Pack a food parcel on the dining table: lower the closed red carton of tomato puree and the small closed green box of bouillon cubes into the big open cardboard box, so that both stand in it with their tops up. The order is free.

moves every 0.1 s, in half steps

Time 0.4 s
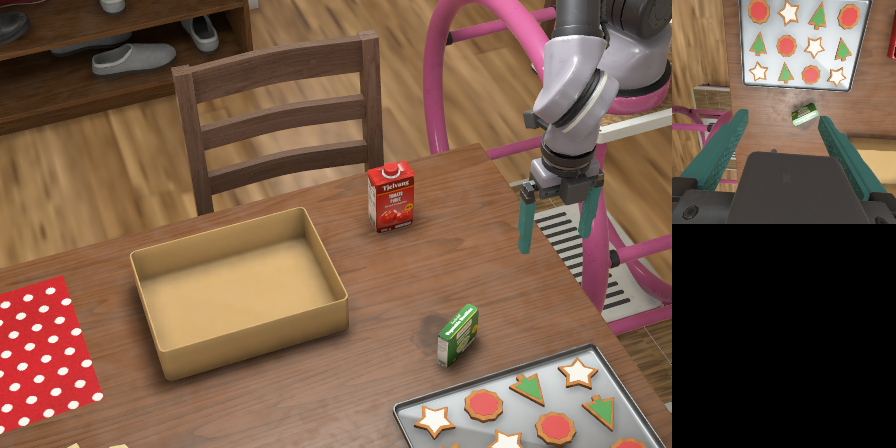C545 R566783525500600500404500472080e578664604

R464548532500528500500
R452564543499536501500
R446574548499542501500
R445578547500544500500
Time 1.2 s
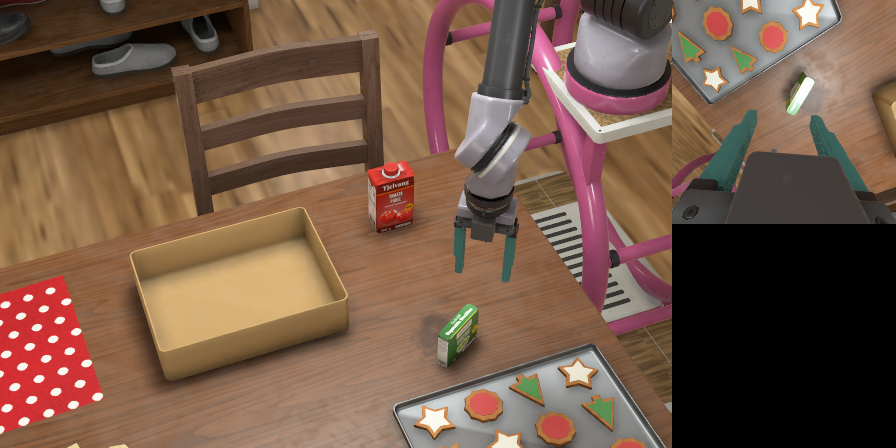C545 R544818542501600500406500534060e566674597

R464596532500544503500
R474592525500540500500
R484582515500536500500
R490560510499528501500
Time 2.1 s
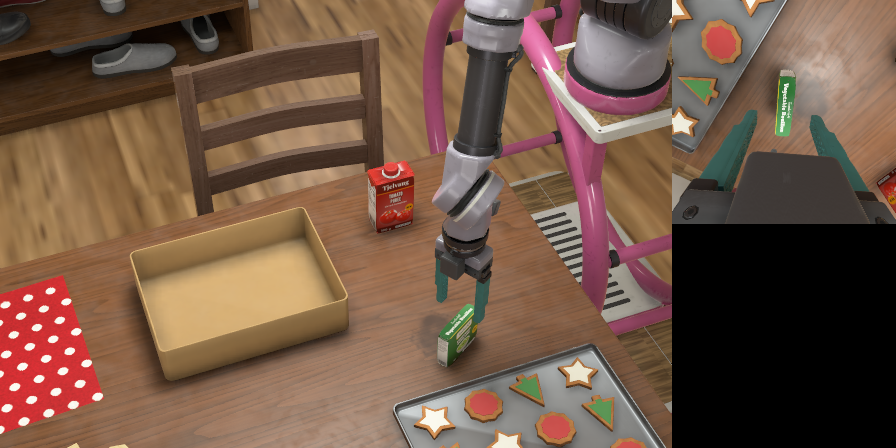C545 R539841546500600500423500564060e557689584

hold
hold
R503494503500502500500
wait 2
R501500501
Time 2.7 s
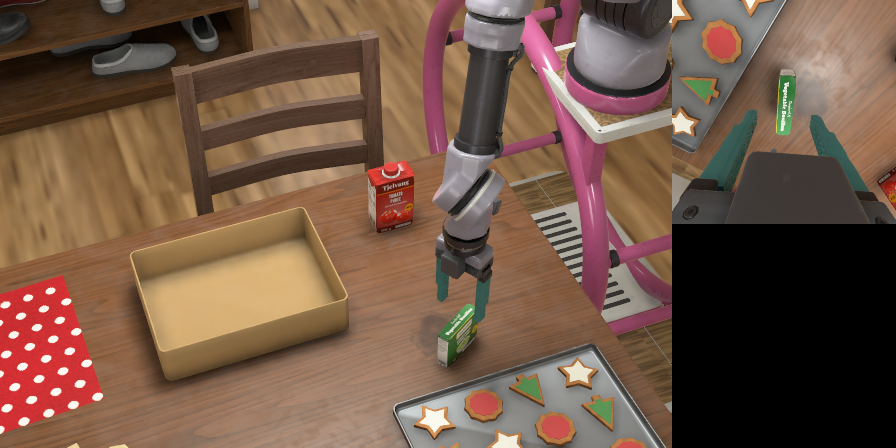C545 R539841547500600500424500565060e557689584

R501510501
R501520501
R500532503500498500500
R500542503
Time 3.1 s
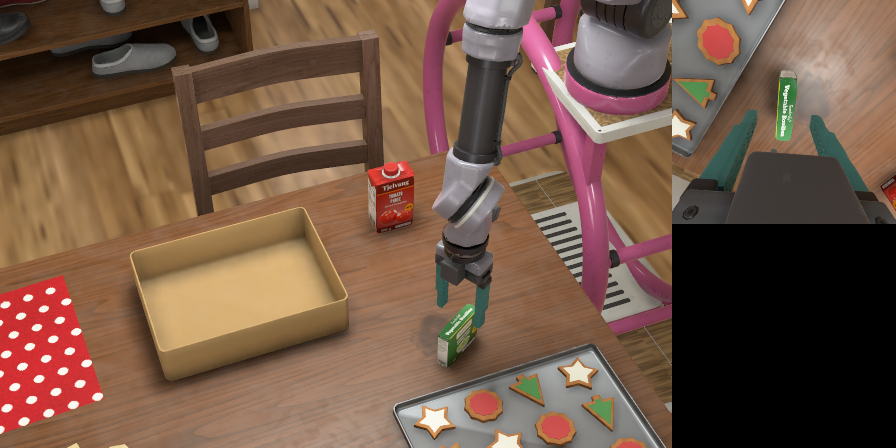C545 R539845547500600500423500564060e556692581

R499546501
R500546503
R500544503
R501542501
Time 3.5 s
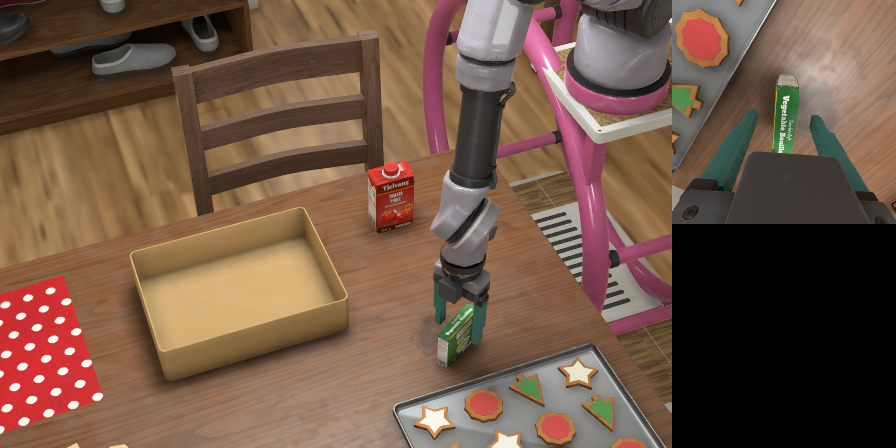C545 R539856547500600500423500564060e553701576

R501530501
R503518503
R501506501
hold
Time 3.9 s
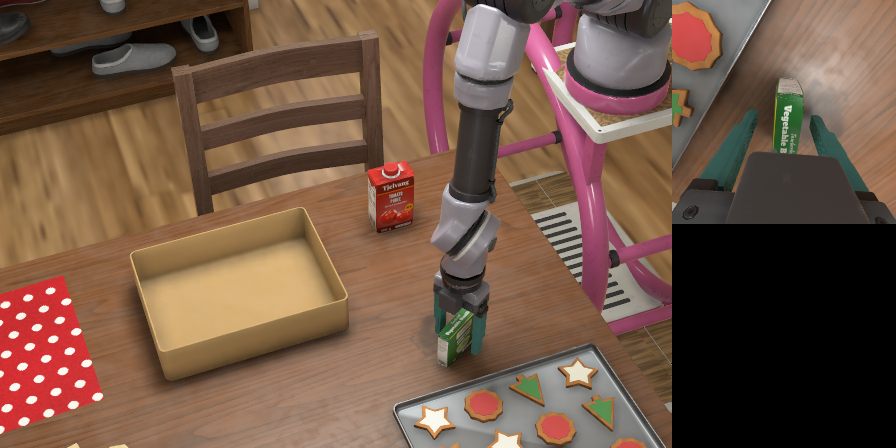C545 R539861547500600500423500564060e552705574

R500498503
R500498503500500500462
hold
hold
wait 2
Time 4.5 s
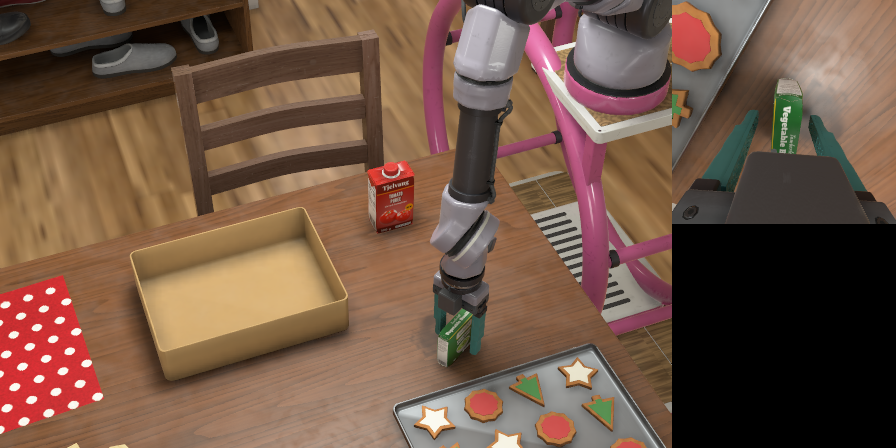C545 R539861547500600500423500564057e552705574

hold
hold
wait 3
R501486501
R501470501
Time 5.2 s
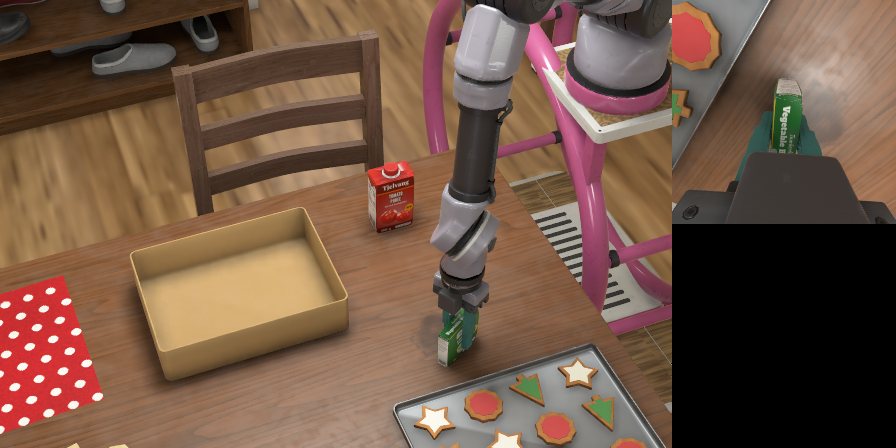C545 R539860547500600500423500564024e552704574

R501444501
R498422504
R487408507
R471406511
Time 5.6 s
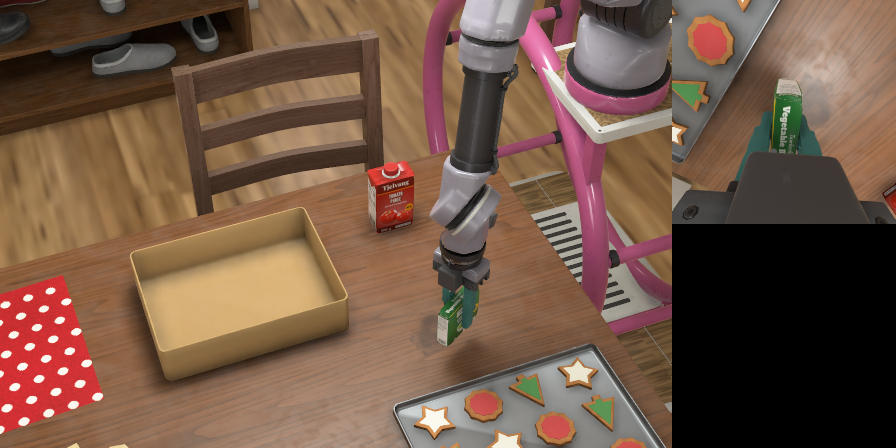C545 R537846547500600500423500564024e555693582

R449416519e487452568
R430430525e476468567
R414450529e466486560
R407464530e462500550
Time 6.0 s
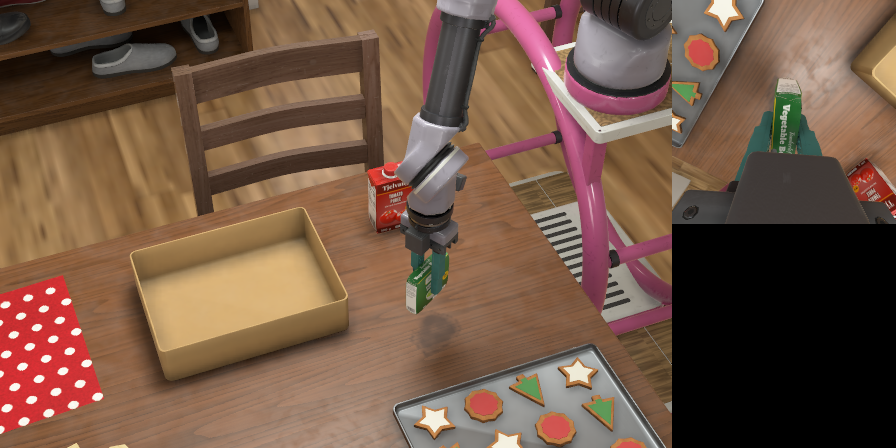C545 R526832551500600500423500564024e551685596

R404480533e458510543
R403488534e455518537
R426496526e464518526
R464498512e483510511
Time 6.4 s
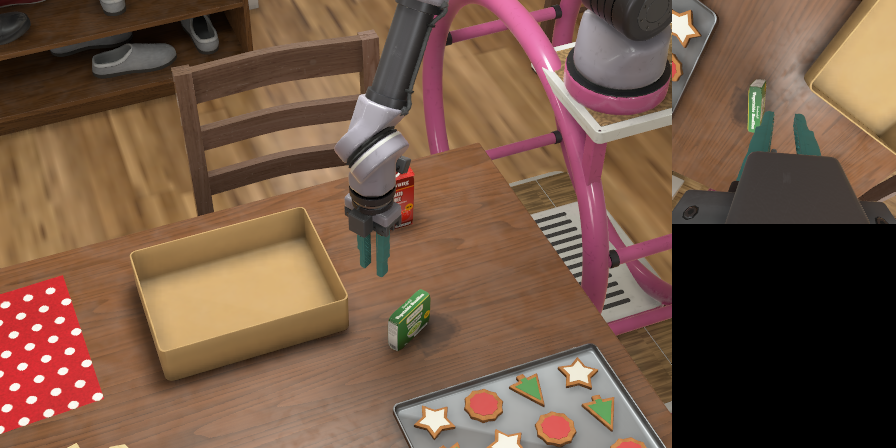C545 R505828558501600500423500564022e543688604

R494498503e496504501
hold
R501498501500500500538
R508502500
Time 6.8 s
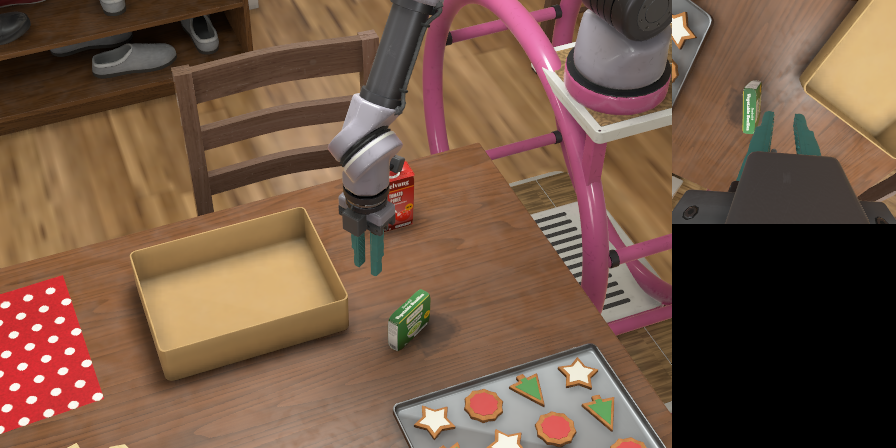C545 R502828558501600500423500564022e542688604

R521508499
R543520495500502500500
R560530493500504500500
R562540493500504500500
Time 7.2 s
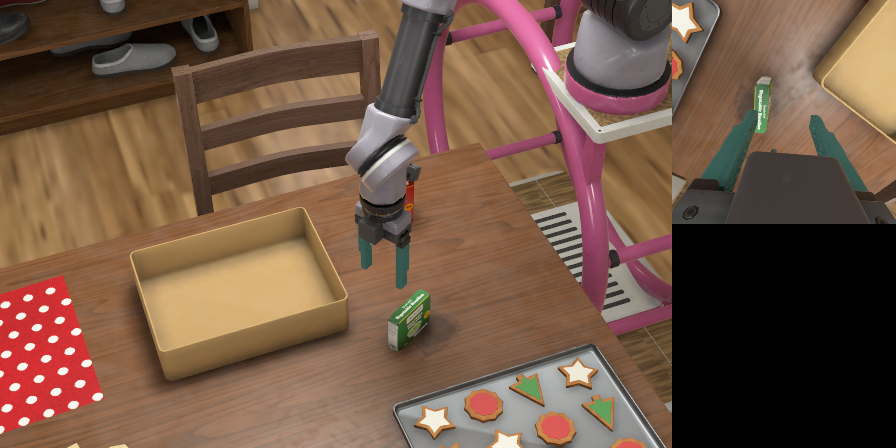C545 R509832557501600500424500565059e544689600

R555544494500504500500
R538538497500504500500
R521528499
R507514502
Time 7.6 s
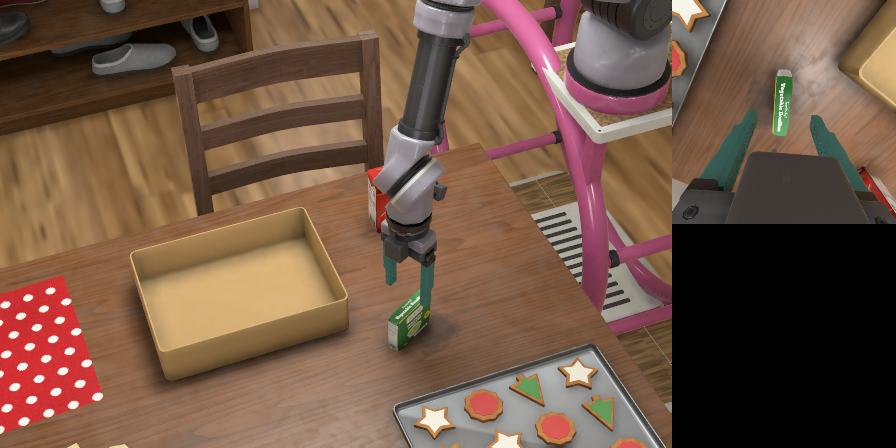C545 R519841556501600501426500567060e545692593

hold
hold
R501496501
hold
R501502501
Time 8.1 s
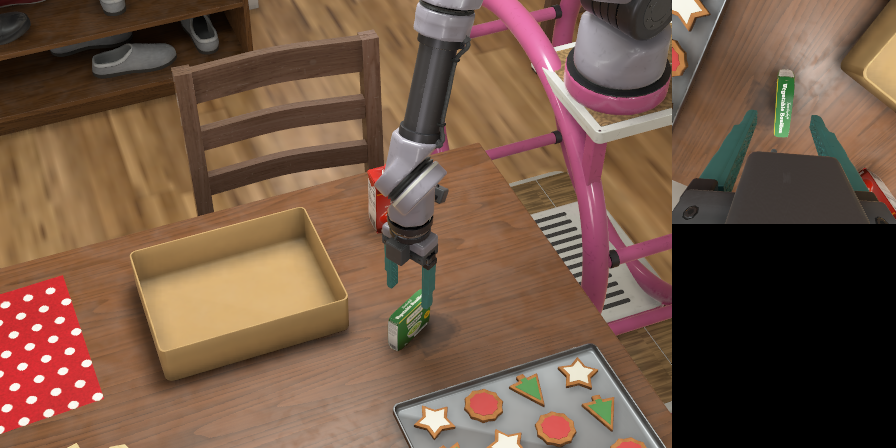C545 R519842556501600501425500567060e545693593

R501518501
R501534501
R501546501
R501552501
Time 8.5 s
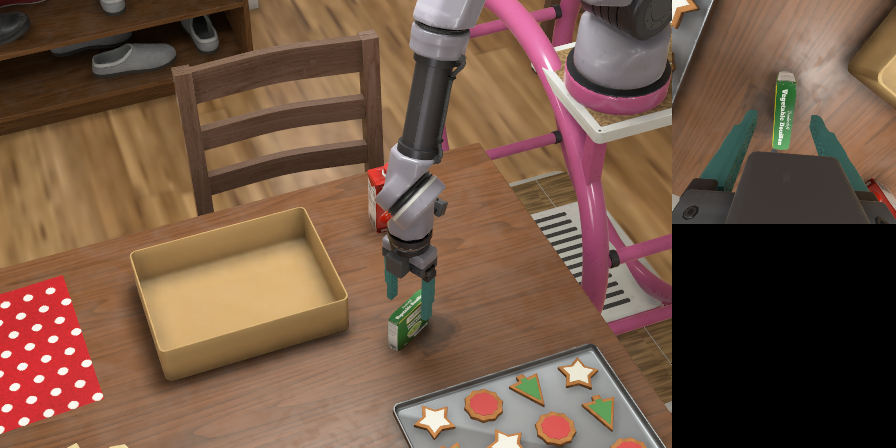C545 R519851556501600501425500567060e543698590

R503554500
R503550500
R501536501
R500520503499500501500
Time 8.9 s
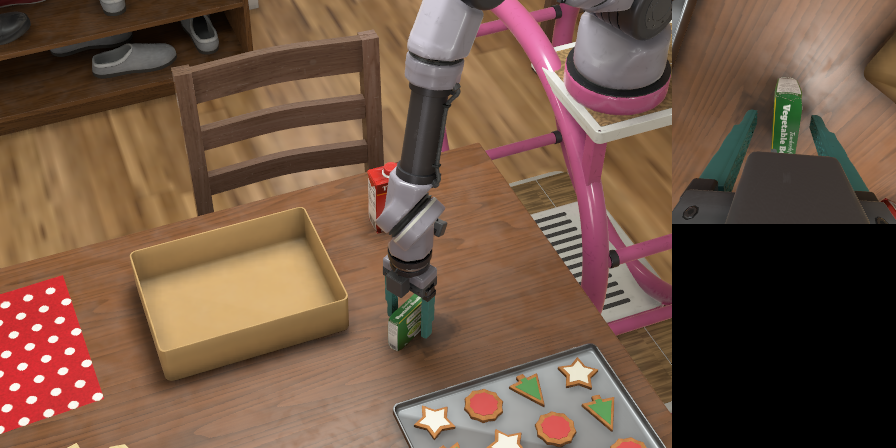C545 R519861555501600501425500567060e540706585

R501506501
R501500501
hold
R501498501500500500462
hold
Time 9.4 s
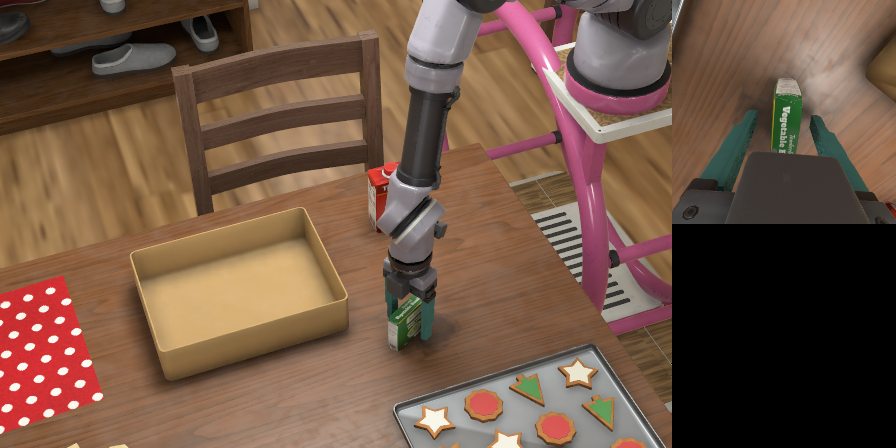C545 R519861556501600500425500567060e540707585

hold
hold
hold
hold
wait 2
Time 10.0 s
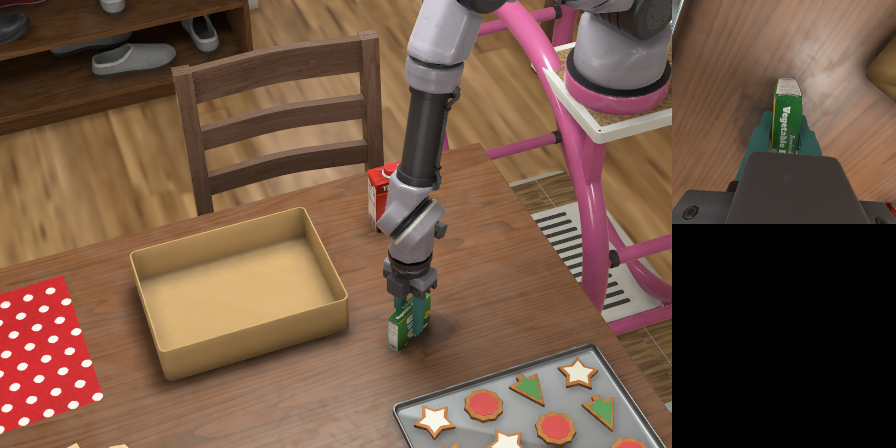C545 R519861555501600500425500567024e540707585

R501484501
R500468503
R499442501
R497420503
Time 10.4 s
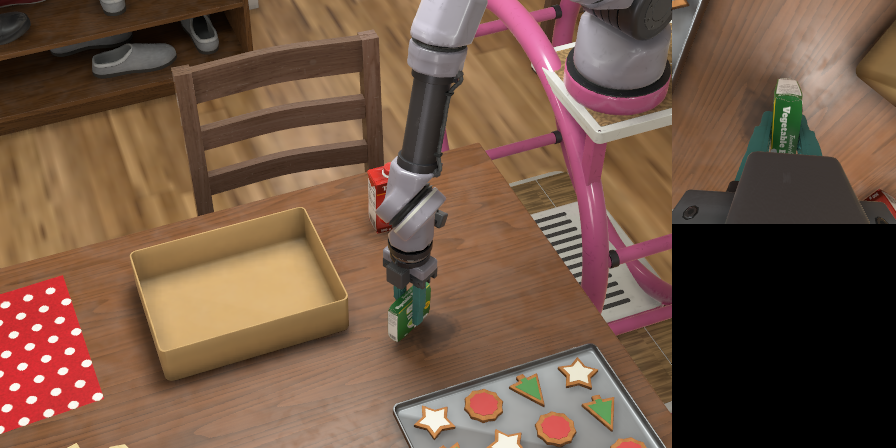C545 R519853555500600500425500567024e541702587

R489402505
R476400509
R452410513e500456561
R430428520
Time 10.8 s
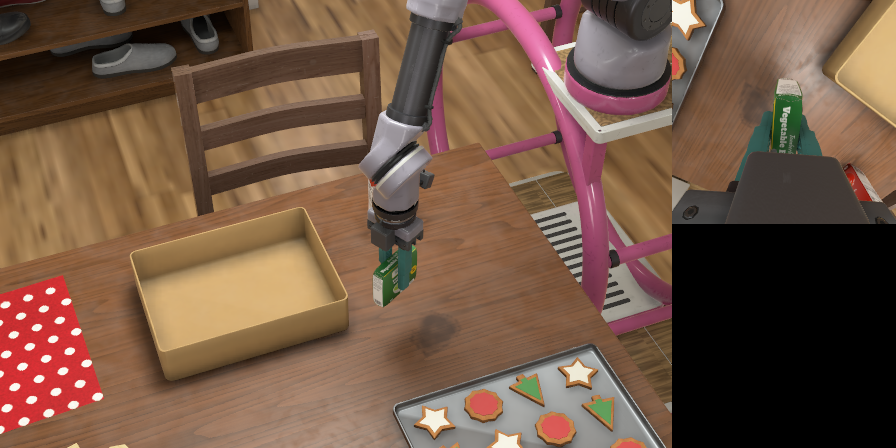C545 R511833558500600500425500567024e545689598

R413450525
R405472525
R397492529
R399506527
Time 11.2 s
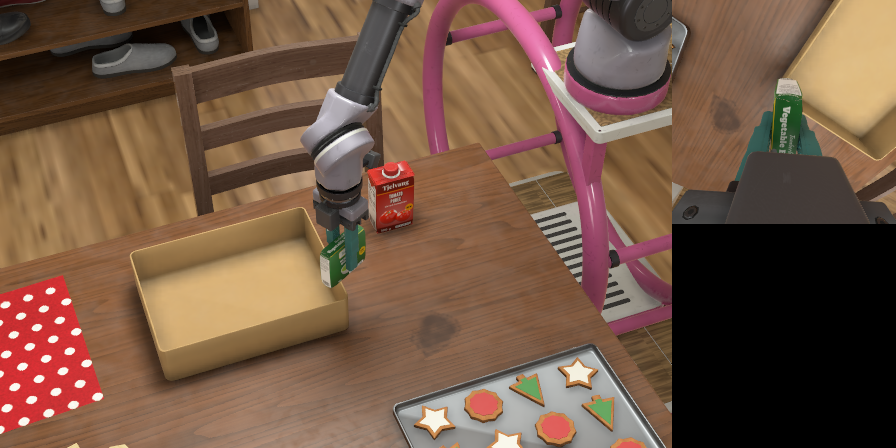C545 R490829563501600500425500567024e538691607

R406524526
R415544523
R433566520
R454582513
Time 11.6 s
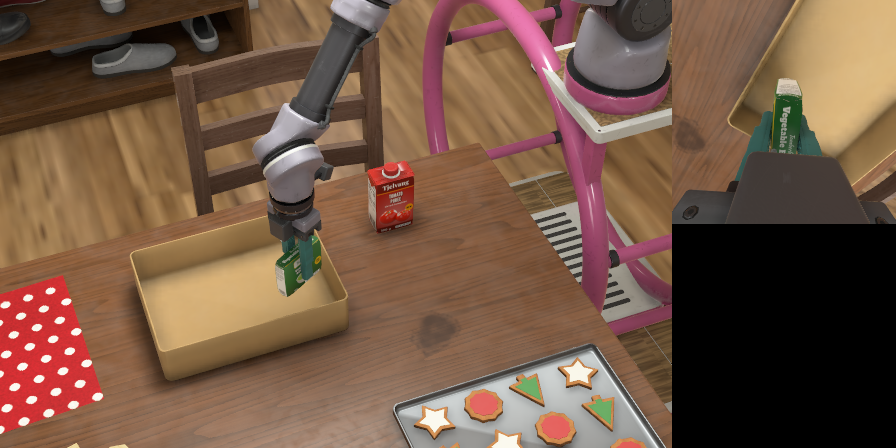C545 R473841567501600501425501567024e527705609

R477584508e462572495
R494578503
R500562500
R503548500
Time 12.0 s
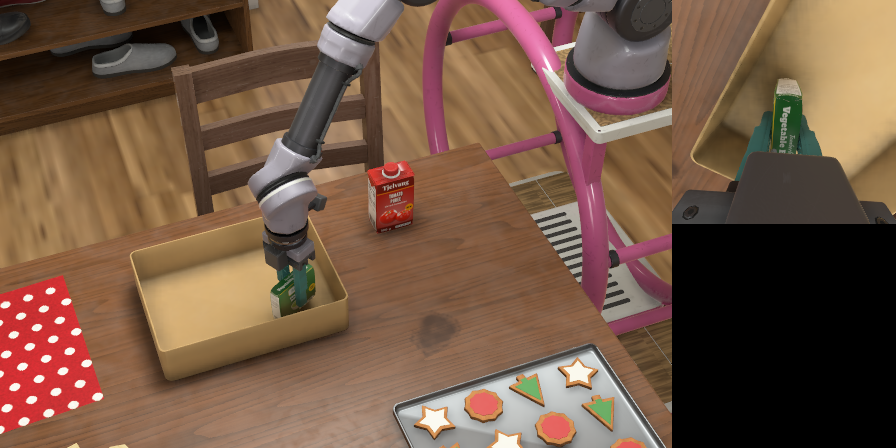C545 R471857568501600501425500567024e521718607

R501530501
R501516501
R501506501
hold
hold
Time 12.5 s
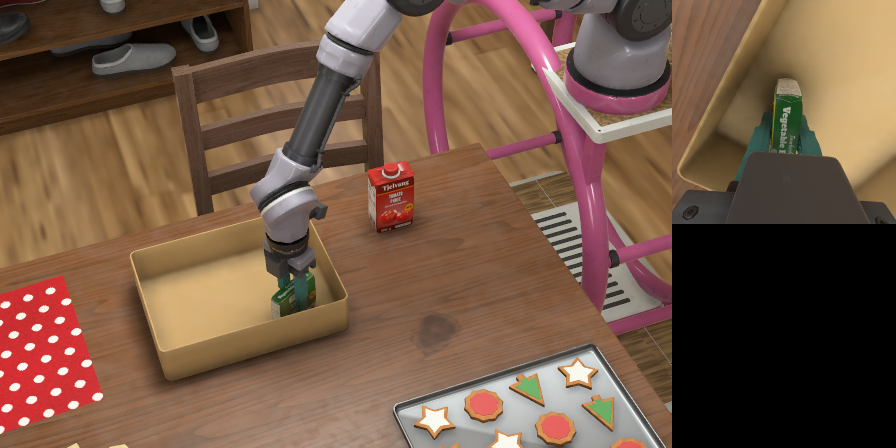C545 R471861568501600501425500567024e520722606

R501496501
hold
hold
hold
R501498501500500500531
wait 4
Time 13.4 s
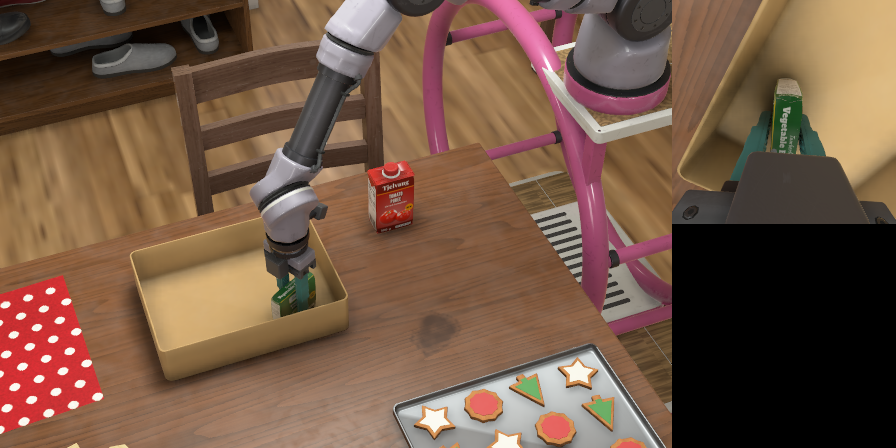C545 R471861568501600501425500567029e520722606

hold
hold
hold
R501484501
R503468503
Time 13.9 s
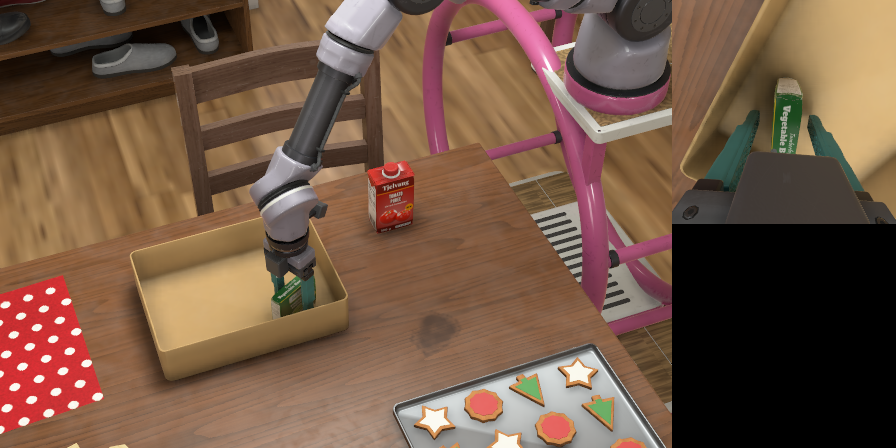C545 R471860568501600501425500567055e520721606

R505440509
R510418513500502500500
R518404522500506500500
R528404532500510500500
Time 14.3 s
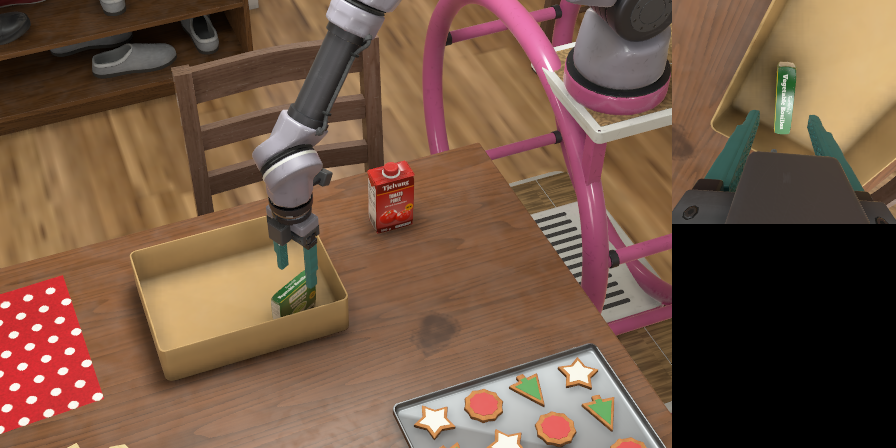C545 R474842571500600500428500569055e525708610

R537412548500514500500
R547426561500518500500
R553442571499518499500
R559456576499518499525
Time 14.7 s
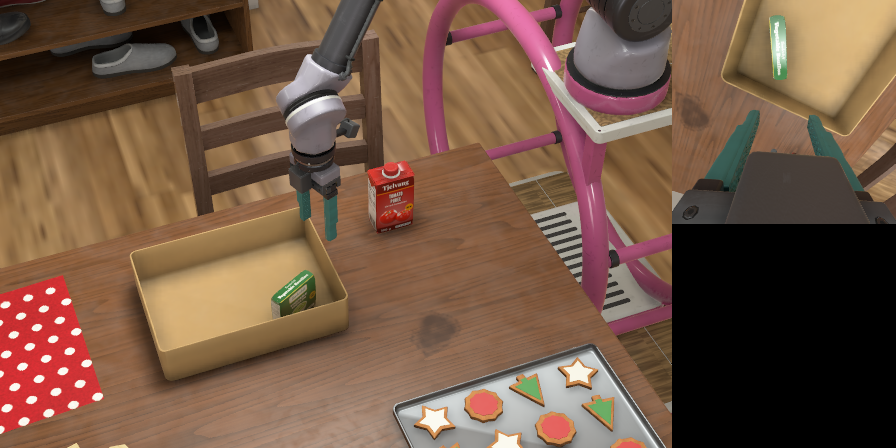C545 R484827584500600500437500577055e534690618

R563472584501518499500e534446545
R566482584501518499500
R564490585500518500500
R566496586500518500500
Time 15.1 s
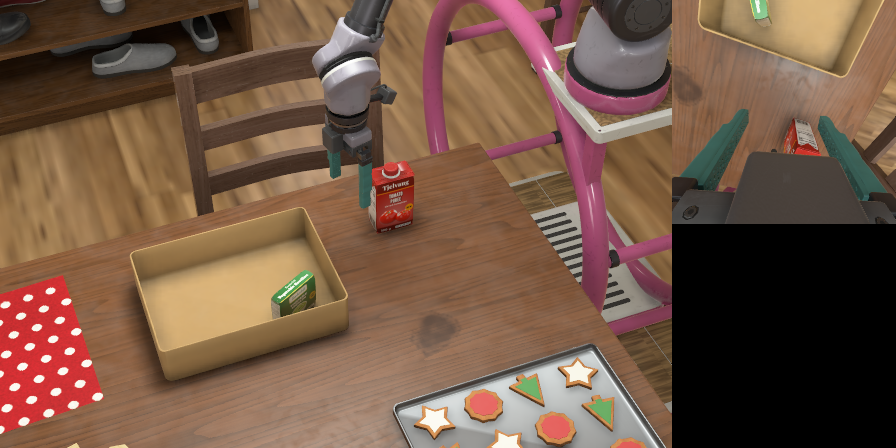C545 R498824602500600500448500585080e542679627

R567498585501518499500
R564498582501518499500
R560500578500516500500
R552504569500514500500
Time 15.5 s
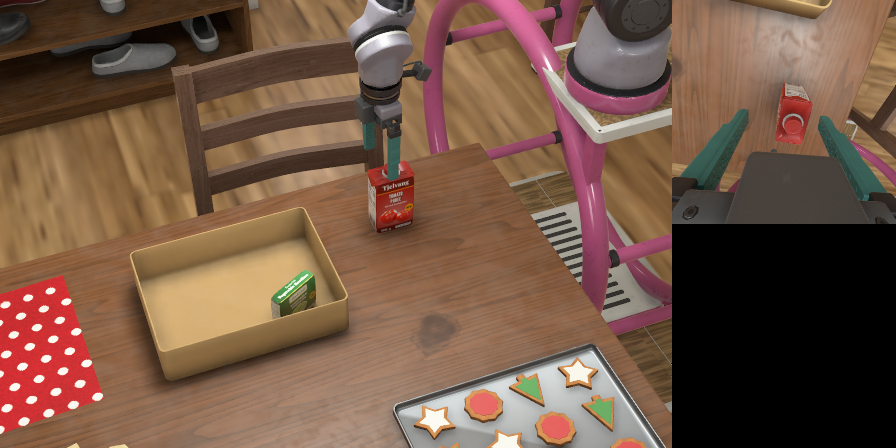C545 R511824619500600500459500591080e548673634

R536512546501510499500
R519514523501506499500
R510510510
hold
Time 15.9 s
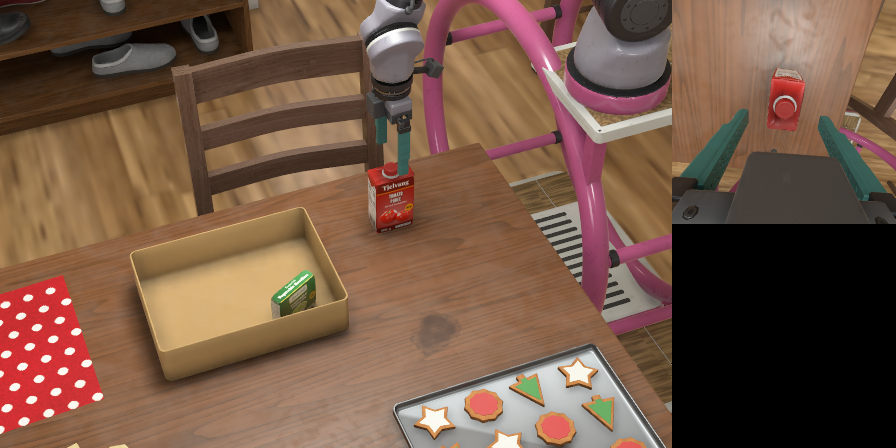C545 R515827624501600500463500593080e548673635

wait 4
R500498503
R500500503
hold
hold
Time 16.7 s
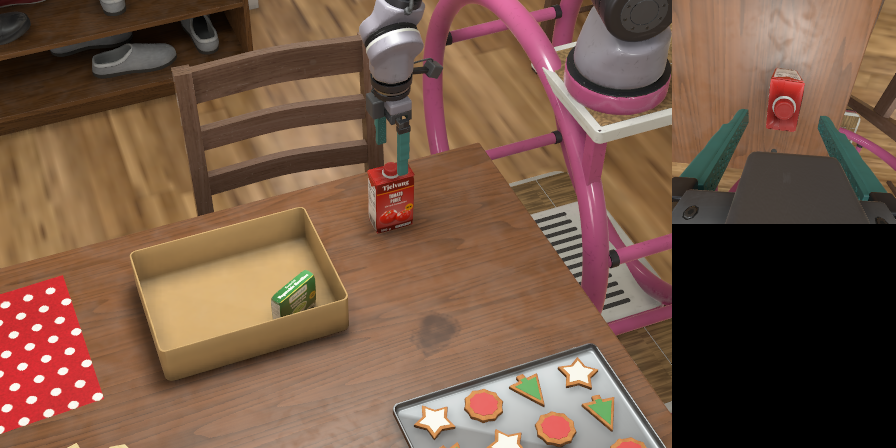C545 R515827624501600501463500593080e548673635

hold
R500510500499502501500
R499526501
R500540503
R500548503500502500500
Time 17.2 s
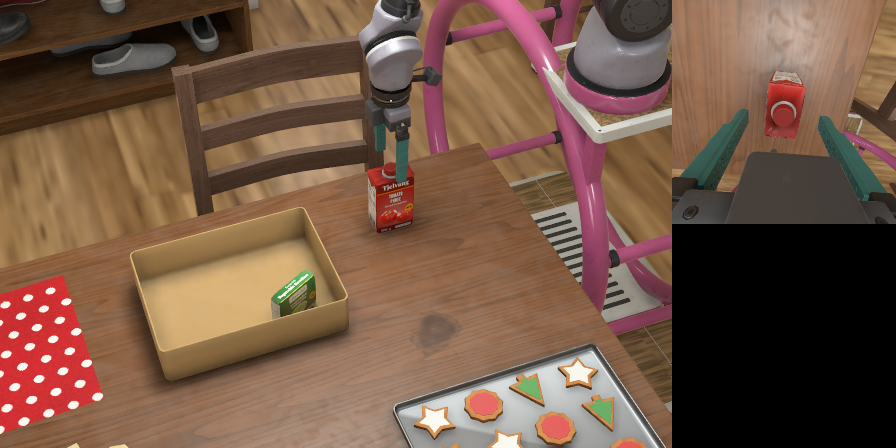C545 R514831624500600500464500593080e543677634

R501552501
R501552501
R501552501
R501548501
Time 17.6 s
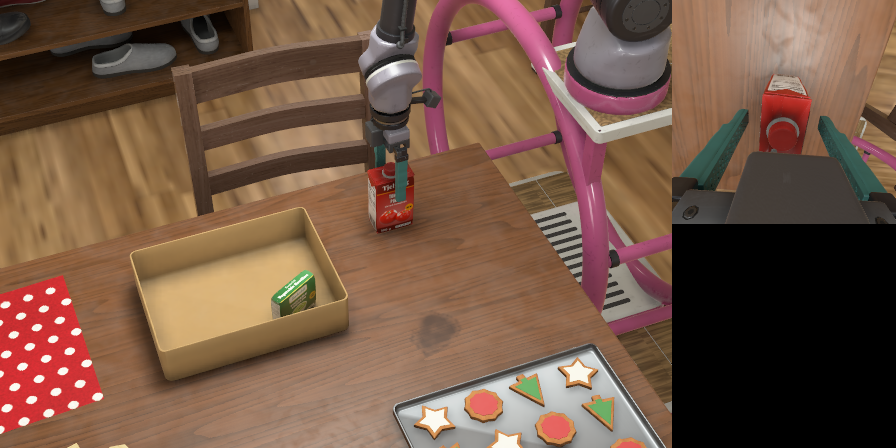C545 R514843624500600500465500593080e535686631

R501536501
R501524501
hold
R501502501
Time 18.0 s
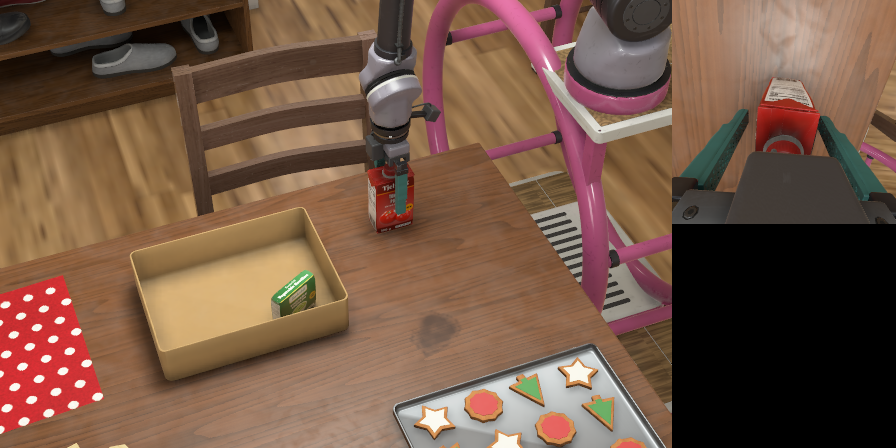C545 R514851624500600500464500593080e530691629

R501498501
R501498501500500500463
hold
hold
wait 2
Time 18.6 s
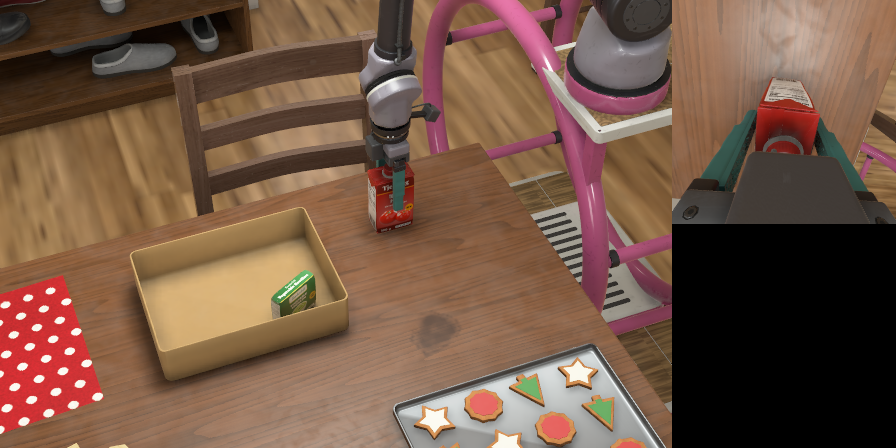C545 R514851624500600500464500593059e530691629

hold
hold
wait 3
R501486501
R501470501
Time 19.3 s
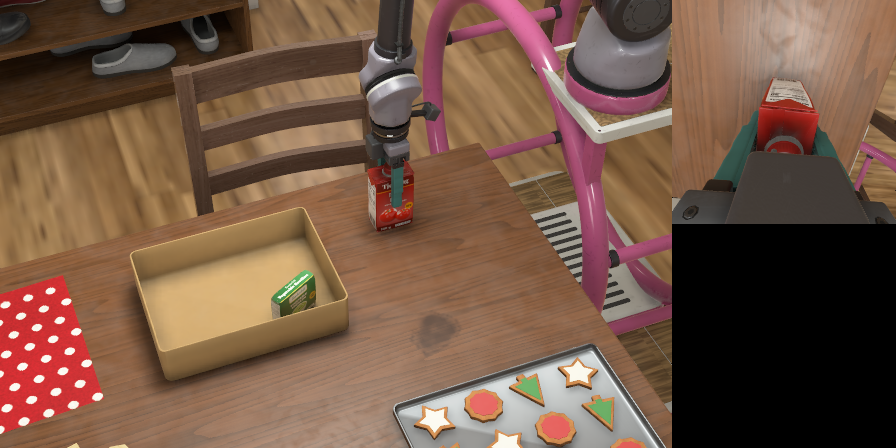C545 R514849624500600500464500593045e531691629

R501442501
R497416500
R489402494
R476400484
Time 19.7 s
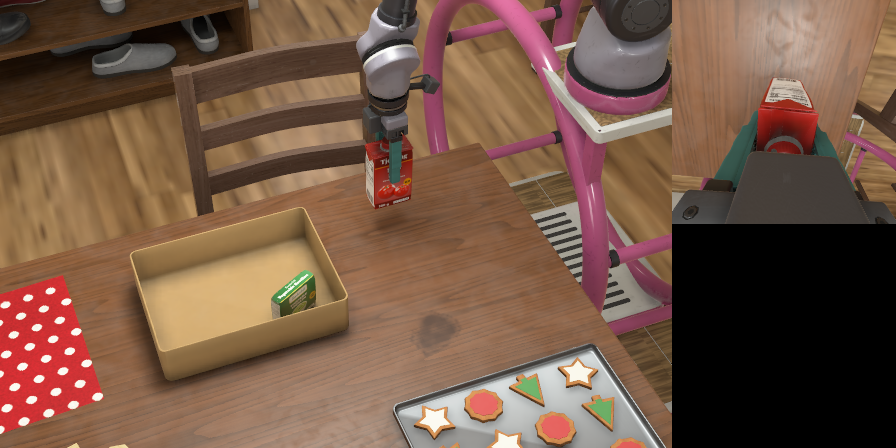C545 R513832623500600500464500593045e542678633

R455412473
R439428462e522482509
R425448453
R416464447
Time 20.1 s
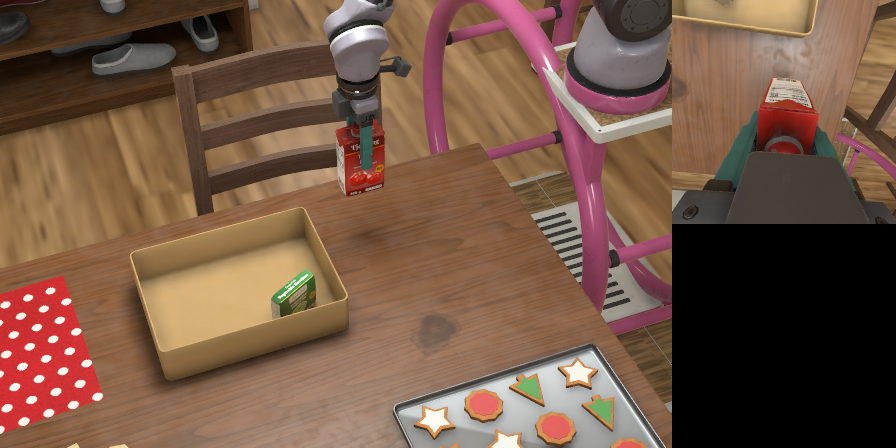C545 R498819614501600500464500593045e548673634

R414480444
R414492444
R412502446
R415512446
